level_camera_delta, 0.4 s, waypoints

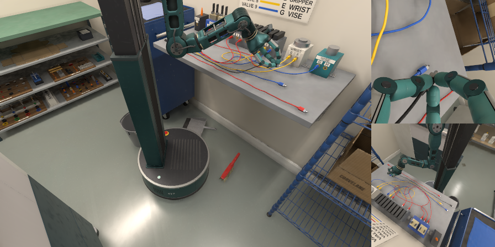R 373 417 759, 69 60 -40, -18 -40 -90, 5, tips 0 -10 149, 9 5 153, -10 6 151. Base. Camera 1391, -2 72 69, 100 3 0

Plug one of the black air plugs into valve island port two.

R488469581501453500509t500521486i500501500m530483473 B500500500
